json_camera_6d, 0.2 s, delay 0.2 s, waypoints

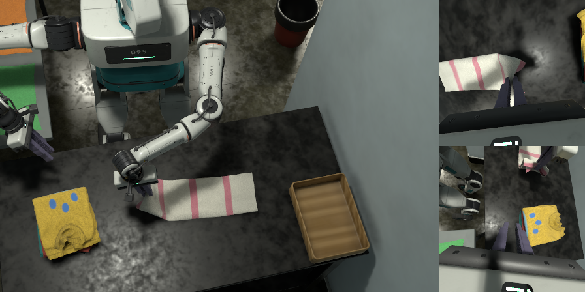R -551 25 1839, 36 53 77, 5 81 -58, 21. L -240 154 1893, 13 40 91, -98 17 6, 9. Base. Camera 1882, 7 -43 -90
{"right": {"position": [-0.551, 0.025, 1.839], "rotation": [0.930, -0.252, -0.268, 0.051, 0.810, -0.584], "gripper": 0.021}, "left": {"position": [-0.240, 0.154, 1.893], "rotation": [0.131, 0.900, -0.416, -0.983, 0.172, 0.063], "gripper": 0.009}, "base": [0.000, 0.000, 0.000]}

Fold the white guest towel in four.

{"right": {"position": [-0.551, 0.025, 1.839], "rotation": [0.930, -0.252, -0.268, 0.051, 0.810, -0.584], "gripper": 0.021}, "left": {"position": [-0.208, 0.142, 1.868], "rotation": [0.127, 0.902, -0.412, -0.989, 0.148, 0.018], "gripper": 0.006}, "base": [0.000, 0.000, 0.000]}
